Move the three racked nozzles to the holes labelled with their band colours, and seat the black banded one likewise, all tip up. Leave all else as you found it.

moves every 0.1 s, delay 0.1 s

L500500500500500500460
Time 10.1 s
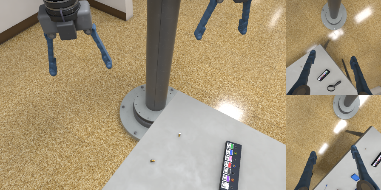C552 R461604355500600500598500518124e400559408 L558604390500600500598500519124e638551410

L500501498500497500460
L500502495500492500460
L501505488501483500500
L501509481501473501460
L501512473502462501460
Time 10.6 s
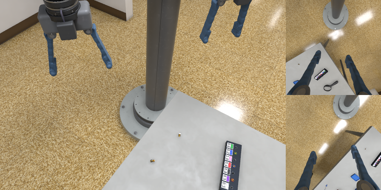C552 R461604355500600500598500518124e400559408 L558605388500600500595500530084e638551410

L501515467502455501460
L502516463502450501460e492524494
L503517462501448502463e492527495
L504518461500448502500e493528496
L504518460500448502500e492526496
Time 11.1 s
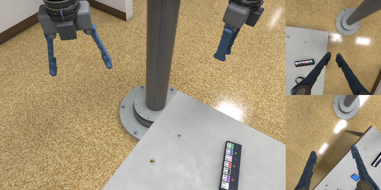C552 R461604355500600500598500518124e400559408 L558611374497600503555499584012e635560408

L504518459500448502500e491526496
L505519459499447503500
L506519459499448503500
L507520458498448502500
L508521458498448502500
